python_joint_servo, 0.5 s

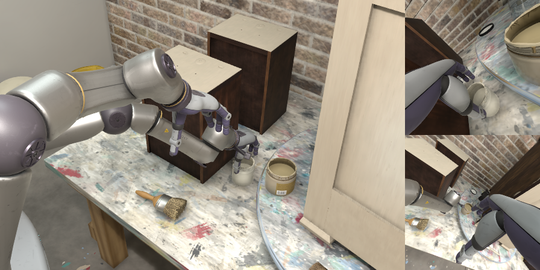R joints -35 22 106 -48 34 48, 516 -25 445, 0 0 -100, 95 30 0, 106, tips 16 -12 136, 28 115 137, 6 116 138, -18 116 134. L joints -4 82 52 -91 37 97, 797 185 91, 11 9 -99, -89 -44 -13, 85, tips 17 -3 138, 27 -103 139, 6 -106 138, -17 -107 134. Camera 193 -695 1048, 35 70 -63, 89 -45 0
right.servo_j([-0.619, 0.391, 1.856, -0.834, 0.599, 0.837])
right.gripper.move(0.106)
right.move_thumb(0.016, -0.012, 0.136)
right.move_index(0.028, 0.115, 0.137)
right.move_middle(0.006, 0.116, 0.138)
right.move_ring(-0.018, 0.116, 0.134)
left.servo_j([-0.073, 1.436, 0.911, -1.588, 0.647, 1.699])
left.gripper.move(0.085)
left.move_thumb(0.017, -0.003, 0.138)
left.move_index(0.027, -0.103, 0.139)
left.move_middle(0.006, -0.106, 0.138)
left.move_ring(-0.017, -0.107, 0.134)

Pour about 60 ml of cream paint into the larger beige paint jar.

left.servo_j([-0.046, 1.539, 0.819, -1.623, 0.628, 1.719])
left.gripper.move(0.092)
left.move_thumb(0.017, 0.003, 0.137)
left.move_index(0.028, -0.105, 0.138)
left.move_middle(0.005, -0.105, 0.138)
left.move_ring(-0.017, -0.106, 0.134)
